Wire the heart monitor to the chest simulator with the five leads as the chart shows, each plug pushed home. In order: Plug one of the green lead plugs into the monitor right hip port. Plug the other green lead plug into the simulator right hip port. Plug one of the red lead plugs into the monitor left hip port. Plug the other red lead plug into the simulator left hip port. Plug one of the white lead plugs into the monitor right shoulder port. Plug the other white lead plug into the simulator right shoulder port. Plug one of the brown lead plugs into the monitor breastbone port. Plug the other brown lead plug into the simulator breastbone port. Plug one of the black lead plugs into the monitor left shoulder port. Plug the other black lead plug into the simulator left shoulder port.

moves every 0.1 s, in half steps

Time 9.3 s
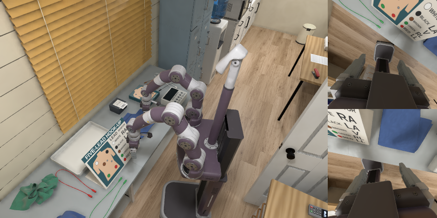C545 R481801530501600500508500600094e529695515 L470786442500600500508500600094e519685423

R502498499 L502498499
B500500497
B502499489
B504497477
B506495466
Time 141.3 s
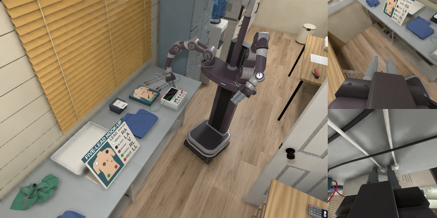C545 R541869693533577445586500551028e544760714 L628753522435568466474523594028e673676598

hold
hold
hold
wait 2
R502498498500500500472
hold
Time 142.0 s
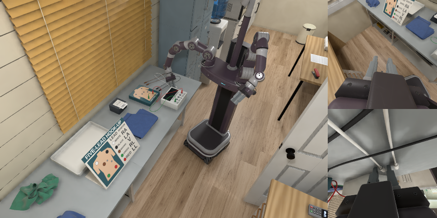C545 R541869693533577445586500551012e544760714 L627753522435568466474523594028e673676598

hold
hold
hold
hold
R514478498504502501500
R529456492508506501500
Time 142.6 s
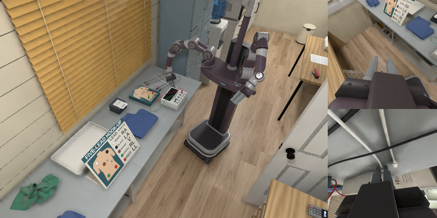C545 R542867692532578446586500550010e544758714 L627753522435568466474523594028e673676598

R549442479514510498500
R566434466518510495500
R570424455524508497500
R567416448530502498500
R557410445535494505500
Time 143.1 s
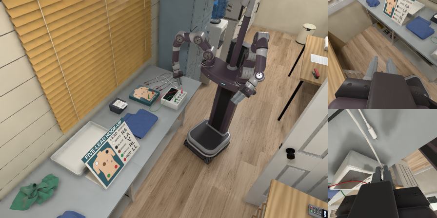C545 R558848682529588463589489544010e548731704 L627753522435568466474523594028e673676598

R541404448536486511500
R525402448535480519500
R510406444532474528500
R497414440527470534500
R489422437522468537500
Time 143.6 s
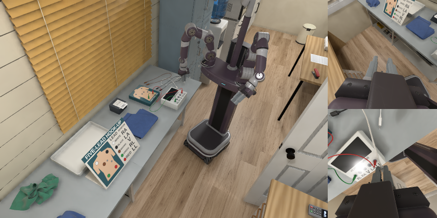C545 R561824668509600496580495560010e563700674 L628753522435568466474523594028e673676598

R482436432516468538500
R475450429512470539500
R470462420512470539500e551472424
R467472412512470539500e554492427
R464496406516476538500e537522410
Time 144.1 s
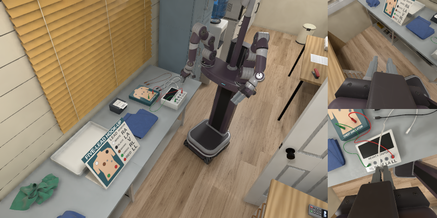C545 R553814648473596507560510580010e576689652 L627753522435568466474523594028e673676598

R462524405520480540500e522552386
R469558426528486538500e511592367
R479582453532492538500e510624363
R489590479533494534500e517634380
R497584496531494530500e525634407 Le500502502
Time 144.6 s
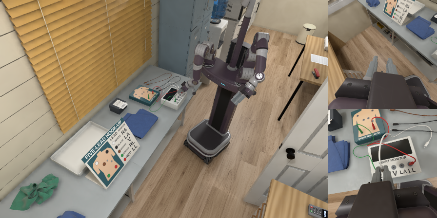C545 R547832634444578529549503587010e579714620 L627754522435568466474523594028e673676598

R501570506524496525500
R503556506517496522500
R503540506511498517500
R501526504506498511500
R501514504
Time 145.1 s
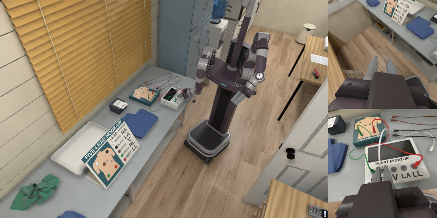C545 R547843635432564536547500588010e585737608 L628753522435568466474523594028e673676598

hold
hold
R500498502
hold
hold
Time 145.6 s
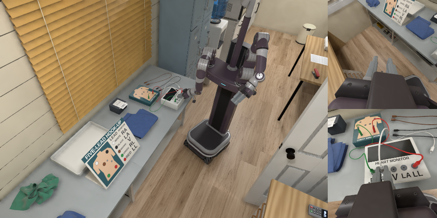C545 R547844635432564536547500588010e585738608 L628753522435568466474523594028e673676598

R498502502
R496504503
R495504505
R495504505
R496506503
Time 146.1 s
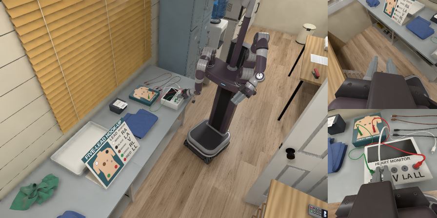C545 R546845635432564536547500588010e584739608 L628753522435568466474523594028e673676598

R500508502
R500510502
R500510502
R500510502
R500512502
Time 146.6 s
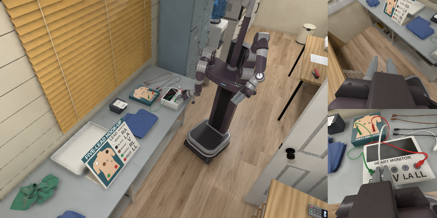C545 R546848636432563537547500588011e584742608 L628753522435568466474523594028e673676598

R500514502
R500514500
R500514500
R500516500
R500518500
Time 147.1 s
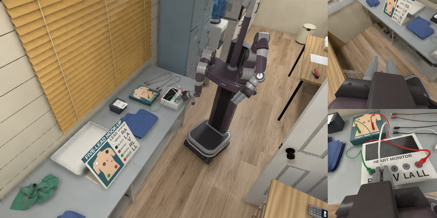C545 R546850636431563537547500588011e584745608 L628753522435568466474523594028e673676598

R500516502
R500520502
R498500502500500500500
R498500500497500494500
R498500500497500494500
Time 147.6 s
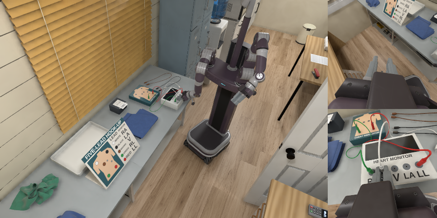C545 R546850636432563537547500588010e584745608 L628754522435568466474523594028e673676598

R500500500
hold
hold
hold
R500498500498500498500
hold
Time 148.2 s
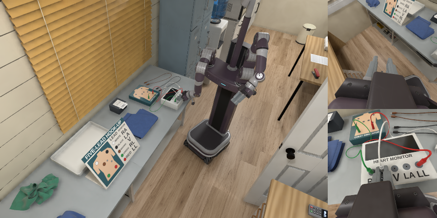C545 R546850636432564537547500588010e583745608 L628753522435568466474523594028e673676598

hold
hold
R500500500500500500510
R500500500500500500508
hold
hold
